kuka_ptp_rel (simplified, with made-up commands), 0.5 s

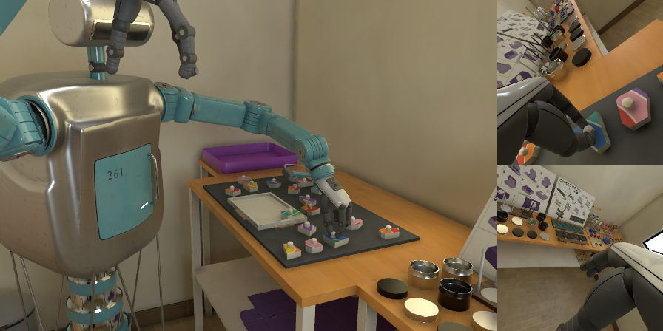R joints 123 52 -55 93 83 -115 36, 467 -322 474, 0 0 -100, 100 0 0, 96, tips 15 -12 123, 21 106 124, 4 106 125. L joints 81 53 -85 92 68 -45 17, 586 248 43, 0 0 -100, -88 47 0, 1, tips 16 -36 124, 16 -59 125, 7 -44 70. Torso joints 270. Base. Camera 810 -779 496, -40 88 -26, 91 41 0

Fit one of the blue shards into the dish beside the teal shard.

R: PTP_REL {A1 -0.17, A2 0.08, A3 -0.02, A4 0.18, A5 0.01, A6 0.11, A7 0.09}
L: PTP_REL {A1 3.95, A2 2.78, A3 -0.50, A4 4.93, A5 -0.66, A6 -3.97, A7 5.90}
L: GRIP(0.2)
L: SET_middle({middle_x 0.1, middle_y -0.2, middle_z -4.1})
SET_torso({t1 1.0})
